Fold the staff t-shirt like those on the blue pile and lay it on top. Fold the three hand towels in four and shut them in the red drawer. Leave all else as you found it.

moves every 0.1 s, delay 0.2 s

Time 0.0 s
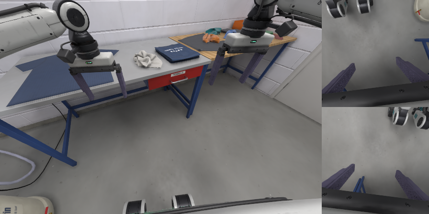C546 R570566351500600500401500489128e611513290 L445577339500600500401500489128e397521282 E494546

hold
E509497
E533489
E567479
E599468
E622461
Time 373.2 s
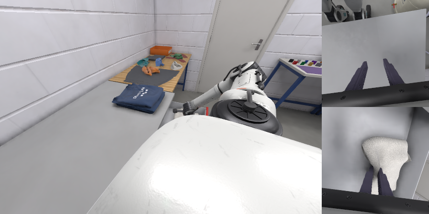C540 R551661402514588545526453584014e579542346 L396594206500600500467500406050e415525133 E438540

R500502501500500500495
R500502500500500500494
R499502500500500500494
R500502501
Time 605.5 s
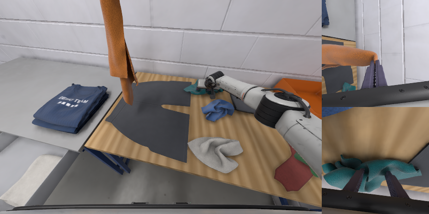C548 R577630414508578563401500513060e582556301 L464499365498547588499412547003e401490275 E500548

hold
hold
hold
hold
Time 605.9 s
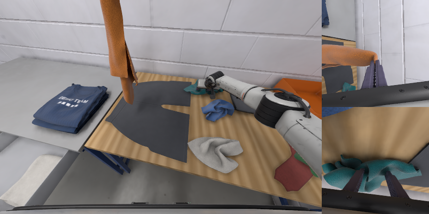C548 R577630414508578563401500513060e582556301 L464499365498547588499412547003e401490275 E500548

hold
hold
hold
hold
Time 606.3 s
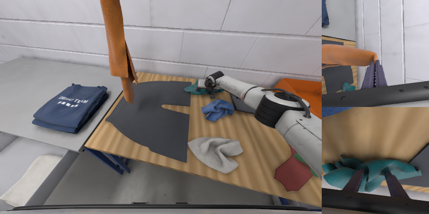C548 R577630414508578563401500513060e582556301 L464499365498547588499412547003e401490275 E500548

hold
hold
hold
hold
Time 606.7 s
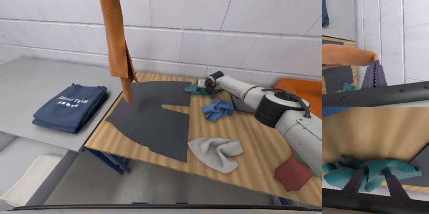C548 R577630414508578563401500513060e582556301 L464499365498547588499412547003e401490275 E500548

hold
hold
hold
hold
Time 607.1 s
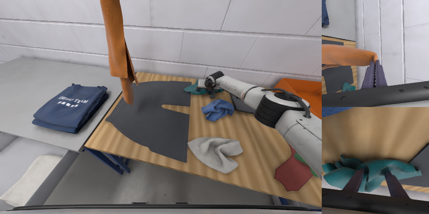C548 R577630414508578563401500513060e582556301 L464499365498547588499412547003e401490275 E500548

hold
hold
hold
hold
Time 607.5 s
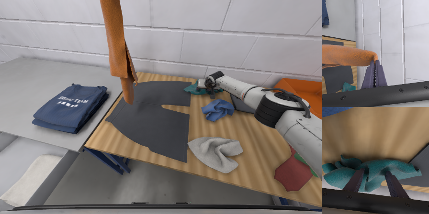C548 R577630414508578563401500513060e582556301 L464499365498547588499412547003e401490275 E500548

hold
hold
hold
hold
